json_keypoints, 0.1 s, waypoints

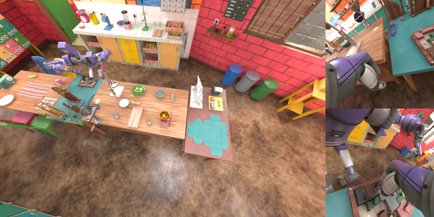R 343 -10 863, 0 0 -100, -42 91 0, 1, tips 15 36 124, 16 60 125, 7 45 63, -10 43 55. L 356 404 870, 0 0 -100, -99 -11 0, 14, tips 15 -26 125, 15 -67 125, 6 -43 75, -10 -40 66. Base. Camera 1902 1321 2298, -46 3 -89, 9 100 -1
{"right": {"points": [342.8, -9.6, 983.1, 347.1, -19.5, 863.2, 338.2, -0.1, 863.1], "thumb": [14.6, 36.2, 124.1], "index": [15.5, 60.3, 125.4], "middle": [6.7, 44.8, 62.8], "ring": [-10.0, 43.5, 55.5]}, "left": {"points": [356.3, 404.2, 990.4, 339.4, 402.1, 870.4, 373.4, 405.7, 870.4], "thumb": [14.8, -26.0, 124.7], "index": [15.0, -67.0, 125.3], "middle": [6.2, -43.2, 74.7], "ring": [-10.3, -40.1, 66.4]}, "base": [0.0, 0.0, 0.000]}

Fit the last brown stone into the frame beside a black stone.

{"right": {"points": [339.0, 1.4, 971.6, 343.0, -7.3, 851.6, 334.7, 10.9, 851.7], "thumb": [15.2, 48.2, 120.1], "index": [17.3, 49.0, 121.1], "middle": [6.6, 44.9, 62.9]}, "left": {"points": [357.0, 404.2, 990.7, 339.6, 402.4, 870.7, 374.1, 405.7, 870.7], "thumb": [14.4, -26.0, 124.0], "index": [14.8, -67.5, 125.3], "middle": [6.1, -43.1, 74.7], "ring": [-10.3, -40.1, 66.5]}, "base": [-0.2, -0.1, 0.000]}
